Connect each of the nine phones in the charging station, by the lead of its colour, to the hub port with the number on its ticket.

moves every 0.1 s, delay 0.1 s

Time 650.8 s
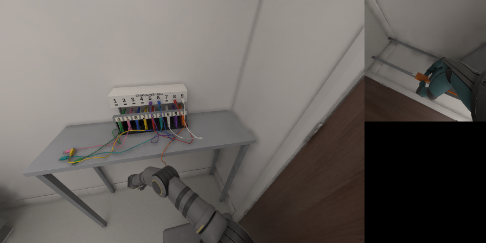C536 R481690349583547472534496594005t514526591i515552592m505536562e486614310

Rt501505497i501493496m500500497
Rt501509496i501491495
Rt501509496m500500497
Rt501510496i501491497m500500497
hold
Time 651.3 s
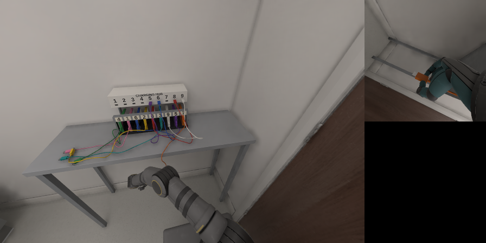C536 R481690349583547472534496594004t515527590i515551591m505536559e486614310

Rt501510496i502490496m500500497
hold
hold
R502497496501500503500t501511495m500500498e503492504
R503494492502500506500
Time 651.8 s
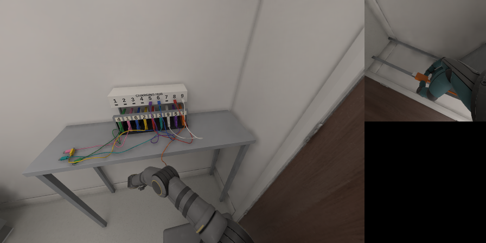C536 R481690349583548472534496594004t515527590i516550592m505536555e486613310

R506488485504499511500
R508484478506499515500m500501498
R511480473507499519500
R511478471507499521500
R512475473507499522500
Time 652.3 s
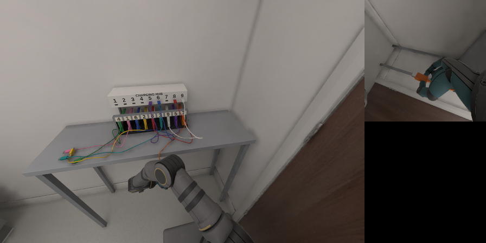C536 R484684340570568479533495594004t514527590i516550592m505537553e493591310

R511473475507500522500
R511470478508500522500
R510468481508500522500e536450474
R509468482507499521500
R509471485506499520500
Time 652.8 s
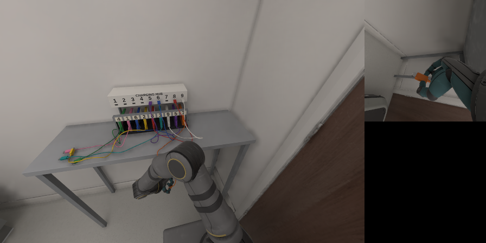C536 R487672331543590489534495594004t514527590i516550592m505537553e507567300

R507477487505499516500
R505484491504500511500
R503491496
hold
hold
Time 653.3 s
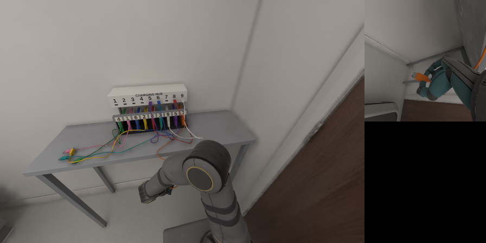C536 R489665327528596495534495594004t514527590i516550592m505537553e515559290

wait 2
R501499500
R501495500e501495500
R501489500t502511495e501489500
R500482500e500482501
R500476501e501477499
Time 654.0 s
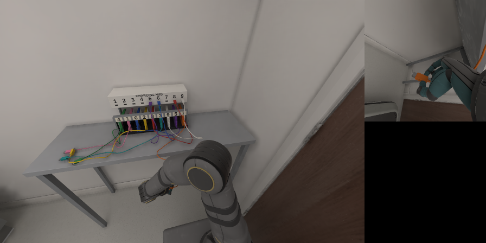C536 R489665327528596494534496594004t515527590i516550592m505537553e515558290

R500470501e503473496
R501470501e503473496
R501472500e502473497
R501475500e500475499
R501476500e500476501
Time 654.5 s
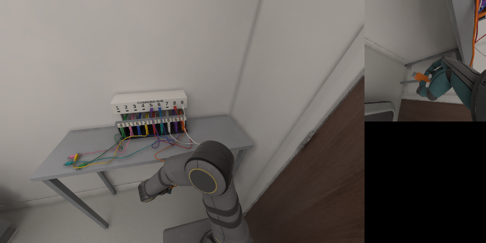C536 R489663327528596494534496594004t515527590i516550592m505537553e516557288

R500476501e500475500
R501476501e500476501
R500475501e500475500
R501476500e500475501
R500475500e500475500
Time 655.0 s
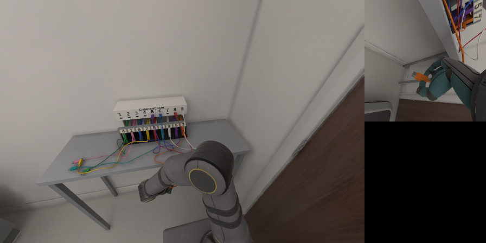C536 R489663327528596494534496594004t515527590i516550592m505537553e516557289

R501476500e500475500
R500475501e500475500
R501474501e501474499
R501475501e500475500
R501475500e500475500
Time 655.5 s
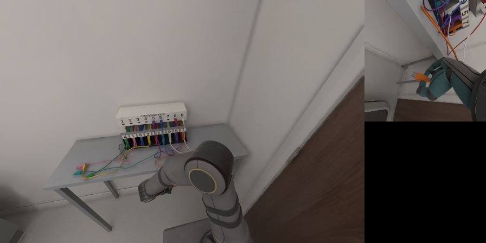C536 R489663327528596494534496594004t515527590i516550592m505537553e516557288

R501475500e500475500
R500475500e500475501
R500476501e499475501
R500480501e498477504
R501485501t501511495i502489494e497481504
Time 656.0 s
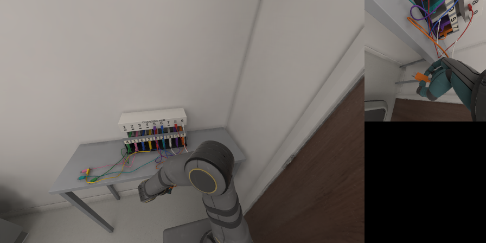C536 R489664327529596494534496594004t515527590i516550592m505537553e516557289

R501491500e498488503
hold
hold
hold
R502493502501502502500t501513494i499487493
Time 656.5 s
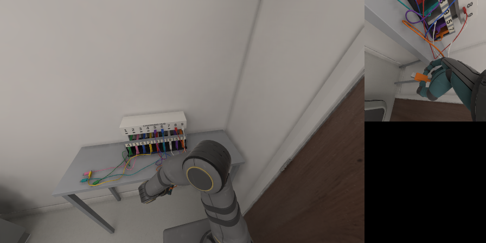C536 R489666327529596494534496594004t514527590i518550592m505537553e515559290

R503486503502504503500t502514493i500486492
R506474504505508505500i499486492
R508464506507511506500
R509455508509515507500t502515492
R509451511510517508500
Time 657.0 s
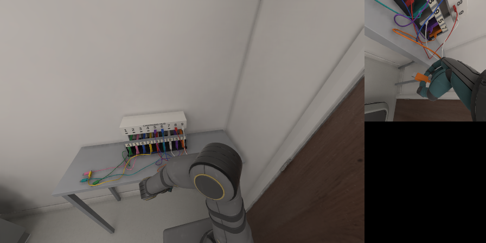C536 R491656328522598498543492590004t514527591i516550592m505537553e521554281

R507451515510518509500
R505454520511518510500
R503459525511519510500
R501462529512520510500
R498466532512520510500
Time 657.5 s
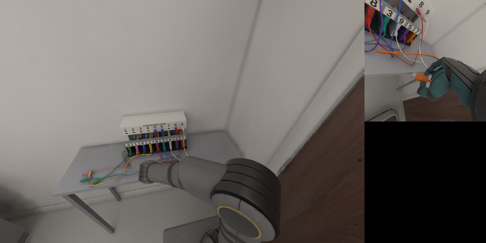C536 R492636337508599510568487572004t514527591i516550592m505537553e527552272

R497469534512520510500
R496476538512520510500
R494483541512519510500
R492491545512519510500
R491495547512518510500
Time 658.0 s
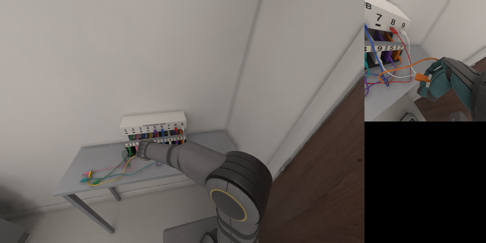C536 R490625353499597526588489546004t514527591i516550592m505537553e524554281

R491498548511517509500
R491501547510515508500
R492503545507512506500
R492506543506509505500
R493507541504506504500
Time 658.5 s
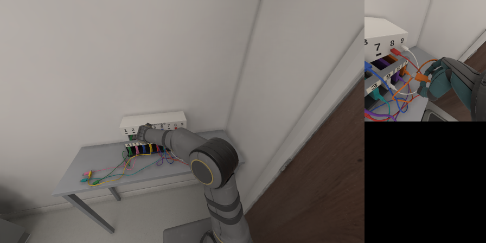C536 R486625374495592540597495522004t514527591i516550592m505537553e517562297

R493509540504504503500
R493509538503503502500
R494508534
R496506526502502501500
R498504518
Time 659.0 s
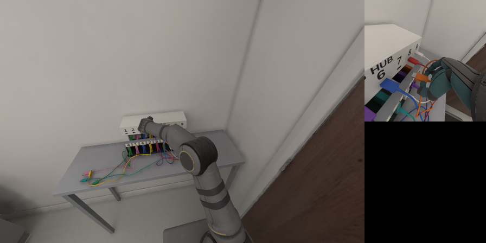C536 R482628390495590544599498516004t514527591i516550592m505537553e511572307

R499502510501501501500
hold
hold
hold
hold
hold
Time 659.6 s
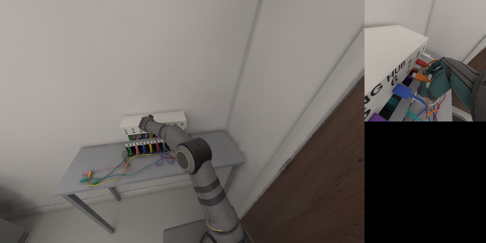C536 R482629394495589545599498515004t514527591i516550592m505537553e510574309

hold
R500499502501501501500t503513494i502487493
R500499503501502501500t502511495i501489494
R500499505502503502500t502510496i502490495
R500499505502504502500t502509496i502491495e500506506
R500499505502504502500
R501499504502504501500
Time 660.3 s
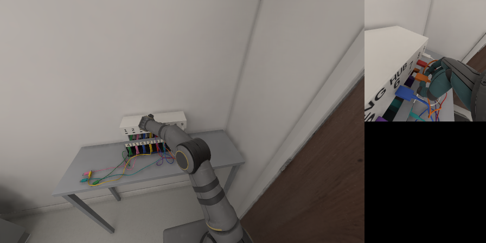C536 R481629396495588547599500511004t514527591i516550592m505537553e509576311

R501499503t501508497i501492496
hold
hold
hold
hold
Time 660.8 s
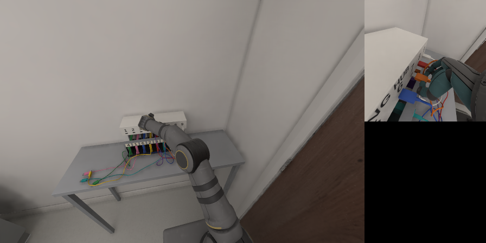C536 R481629396495587549600500508004t514526591i516550592m505537553e509577311

R501500501500498501500
R501500501500496501500
R501500502
R500499503500497500500
R500499504
R500499504
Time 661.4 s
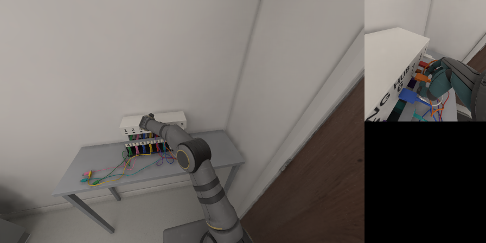C536 R481629397493587548599501513004t514526591i515550592m505537553e510576311

hold
hold
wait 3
R500500503t503514493i503486492m500500501
Rt504523485i504479484m500500502
R500501504t506528479i507475478m500500501
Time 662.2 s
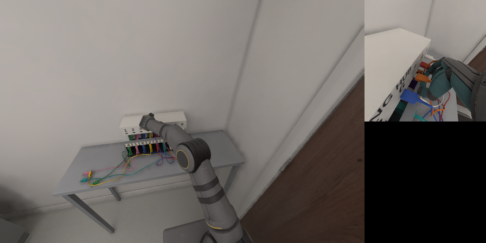C536 R481629398493587548599501513004t513527590i515550592m505537553e509577312

R500501505
R500500506m500500499
R500500507
R500500508t507527480i507474478
R500500509
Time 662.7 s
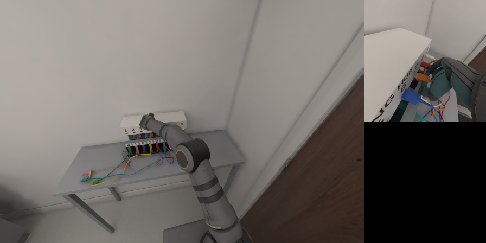C536 R481629399492587548599501513002t511529590i515550592m505537553e509578313

R499500510
R499501511
R499500511
R500500511
R500500510
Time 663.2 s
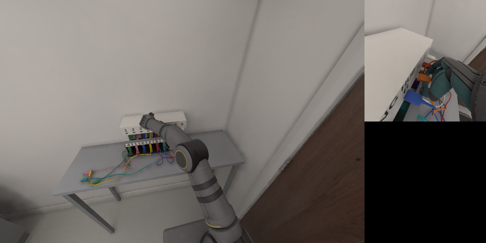C536 R480629401492587548599502513002t509529589i515551592m505537553e508579314

hold
hold
hold
hold
hold
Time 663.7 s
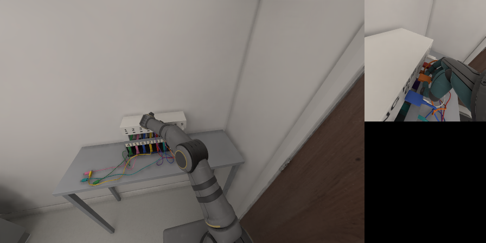C536 R480629401492587548599502513002t508530589i515551592m505537553e508579314

hold
R500501507500502499500
R500501506500505499500
R499501506500506499500
R498501505500506500500
Rt510524484i507473478
R498500506
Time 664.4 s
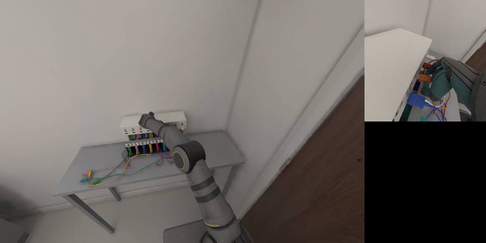C536 R480629401496587549600501506000t508531588i515551592m505537553e506583315

hold
hold
hold
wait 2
R499500503t511522486i506475480
R501500502t509512495i503484490m500500504
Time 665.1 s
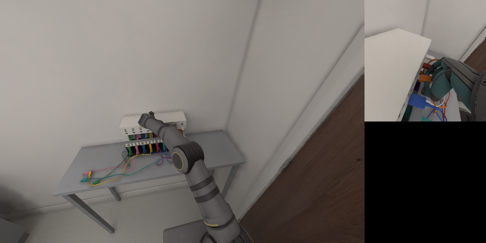C536 R480629401497587549600501505000t507532587i515551592m505537553e505583315

R501499501t508499502i501498498m500498506
Rt507494503i499503500m500500506
R500500501500499500500t507494502i499504499m500500505
R500500498500497500500t506495501m500501504
R501499493500495500500t504497501i499502500m500500503
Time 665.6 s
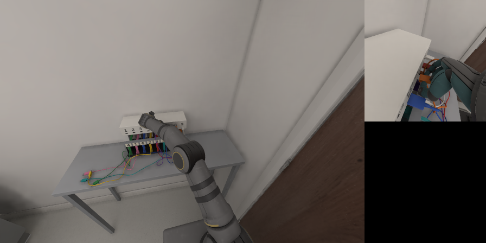C536 R481629400496587549600501506006t514526590i515553591m506537560e507581314

R501499490501492500500t503497501m500500503
R500499488501491500500i499501500m500500501
R500499487501491500500
R500499491t499497501
R500499495t498498501
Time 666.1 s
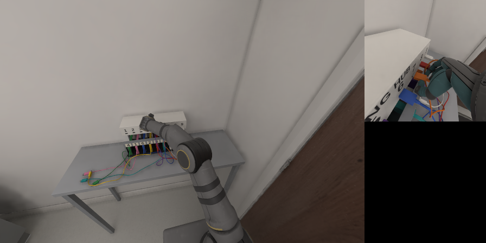C536 R481629396491586549598501517009t518524591i514555591m506537563e511573309

Rt498501500i500499500
Rt498502499
hold
Ri500499500
hold
Rt499501500i500497500
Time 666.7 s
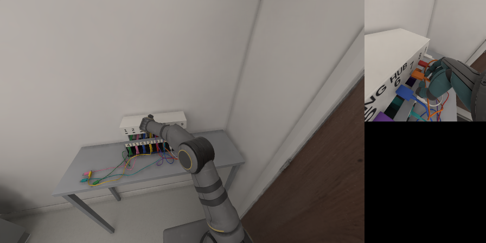C536 R481629395490586549598501518008t515525590i515554591m506537563e511573308

Rt500504500i501495500
hold
Rt500503500i500500499
Rt500502500i500501500
Rt500499499i500497499
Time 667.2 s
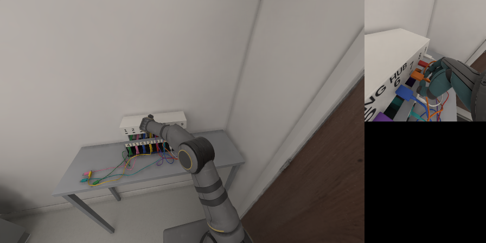C536 R481629395490586549598501518003t515528591i515552591m506537563e511573308

Rt500504497i501492497m500500498
Rt501509495i502487494m500500497
Rt501511494i502487493
Rm500500497
Rt501512494m500500497
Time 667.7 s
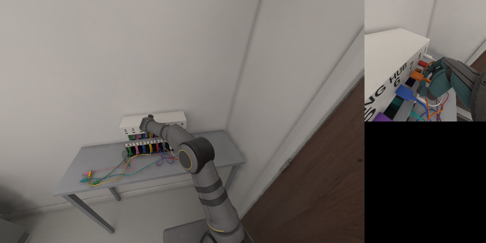C536 R481629395491586549598501518004t515526591i522550592m505537560e511572309

Ri495487493
Ri493488493m500500497
hold
hold
R498500501t502514493m500500498
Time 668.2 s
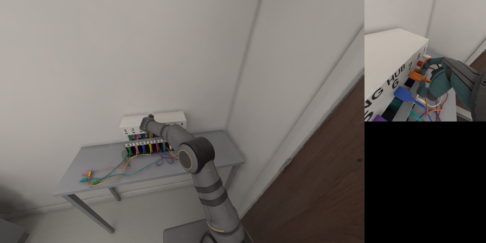C536 R481628395491586550599501517004t514526591i524550593m505537555e511572308

R498500500t502512494i493490494m500500499
Rt501506497i492496497m500500503
R499501498t501500499i492501498m500499506
R501500498t501498500i496503499m500499506
R502499498i498504500m500500505
hold
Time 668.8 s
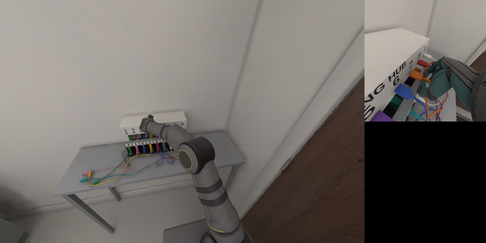C536 R481629395490586549598501518005t515526590i515552591m505536561e511572308

Rt500499500
hold
hold
Rt500505500i501495500
hold
Ri501495500
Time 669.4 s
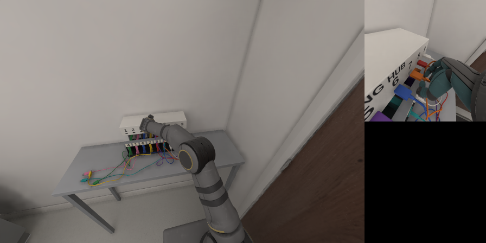C536 R481629395490586549598501518003t515528591i515551592m505536562e512572308

Ri500495500
Rt500501500i500495500
Rt500502500i500495500
Rt500501499i500497498
Rt500505497i501494496m500500498
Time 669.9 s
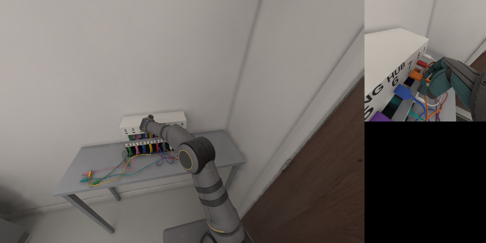C536 R481628394490586549598501518000t515531591i515546592m505536562e512572308

Ri501494496m500500497
Rt501503498i501496498
R500500500t501503499m500500497
Rt501504498i501495498m500500497
hold
Rm500500497
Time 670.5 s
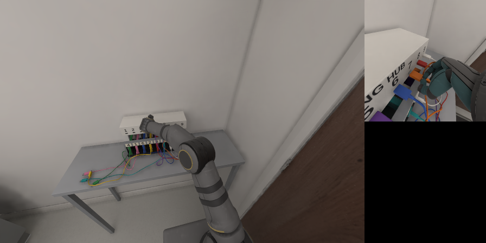C536 R481629394490586549598501518000t515531590i516545591m505536558e511572308

Rt500505498
Ri501494497m500500497
R501500501
R501500502m500501498
R501500503
R501501504t501506497i502493496
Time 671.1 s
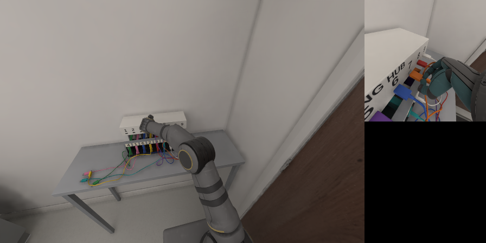C536 R481629395490586549598501518000t515531590i516545592m505537553e511572308

R501501505t501508496i502492495m500501499
R500500507t501509495i501491494
R498500509500499500500t500510495i499489494
R496500510t500512494i499488493
R497501511i500488492
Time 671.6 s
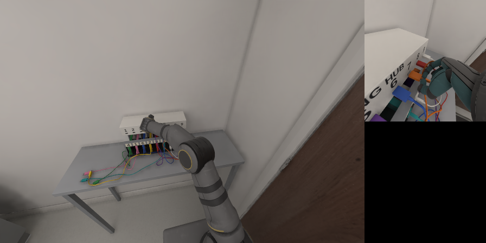C536 R481628396491586549598501518000t515532590i517545592m505538552e511573309

R499501510
R499501509t502512493
R499502510
R498503511
R498502511
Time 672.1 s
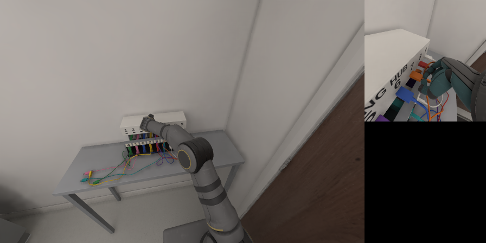C536 R481628397491587549598501518000t514532590i516545591m505538552e510574311

R499502510
R499501508
R499501507
hold
hold
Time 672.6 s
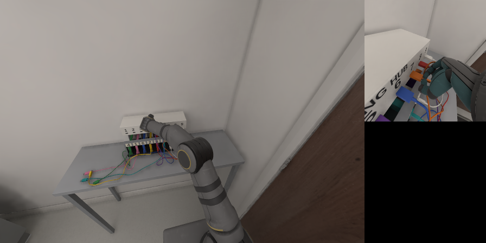C536 R481628397491586549598500518000t514532589i516546591m505538552e510574310

hold
R500501506t502509495i502489494m500500501
R500500504t501502498i500498498m500499504
R501500502t501493501i499508500m500498508
R501500501t501490501i499511500
R501499501t500488502i498512501m500500503
R501498500i498510501m500500502
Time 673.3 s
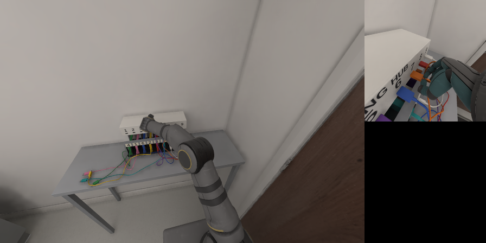C536 R481628396490586549598500518005t514526590i515553591m505536560e511573309

R501494497t500497500m500500503
R502489494m500500503
R502483490t500501500i500501500
R502477487t500501500
R497471482i500499500m500501501
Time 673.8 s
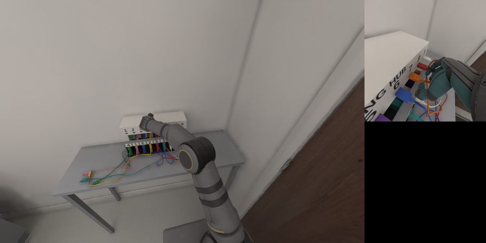C536 R481625394490586549598501518014t514521591i514560592m505536562e512570306

R493466480i500498500
R492467480500501500500
R493473483i500499500
R495486491i500499500m500500499
R497494497
